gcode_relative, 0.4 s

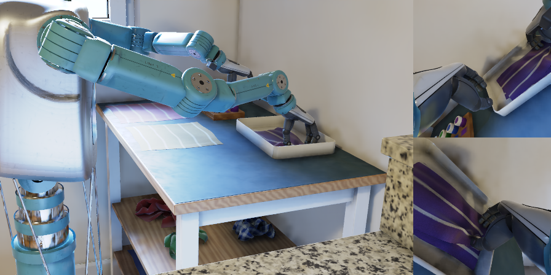R 722 -92 20, 0 0 -100, 100 2 0, 40, tips 15 19 124, 21 74 125, 4 74 125. L 635 137 117, 21 0 -98, -98 -2 -21, 29, tips 15 -25 125, 21 -69 125, 4 -69 126. Base. Camera 34 -1385 508, 29 91 -31, 96 -29 2

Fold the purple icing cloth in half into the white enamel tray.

T1 G91 G1 X-2.6 Y0.4 Z0.3 A0.0 B0.0 C0.0 S48.8
T1 M100 (thumb) -0.2 -4.5 0.5
T1 M100 (index) -1.0 4.6 0.0
T1 M100 (middle) 0.0 5.5 0.3
